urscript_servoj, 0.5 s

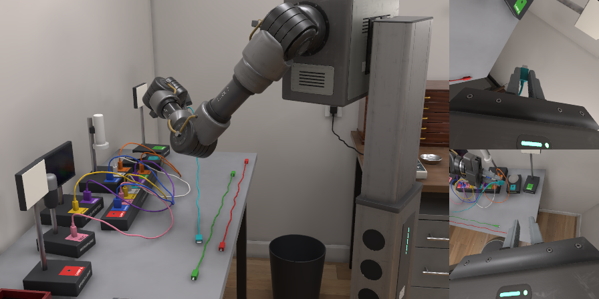R joints 62 61 -44 120 -70 -4 -88, 539 -271 344, 46 54 -71, 77 -64 0, 20. L joints 37 10 -24 87 -59 -32 -27, 633 1 211, 47 -73 -50, 55 -21 81, 17. Torso joints 860. Base. Camera -517 1302 625, 57 -76 -31, -81 -59 -2
servoj([1.0877, 1.0560, -0.7719, 2.0859, -1.2186, -0.0683, -1.5425]) # right
rq_move(209) # right
servoj([0.6459, 0.1784, -0.4273, 1.5258, -1.0375, -0.5512, -0.4710]) # left
rq_move(216) # left
set_torso([0.860])
set_base([0.000, 0.000, 0.0000])

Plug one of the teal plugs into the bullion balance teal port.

servoj([1.0872, 1.0566, -0.7714, 2.0859, -1.2180, -0.0673, -1.5431]) # right
servoj([0.8387, 0.1134, -0.3116, 1.1141, -1.2007, -0.6951, 0.1663]) # left
rq_move(255) # left
set_base([0.000, 0.000, 0.0002])
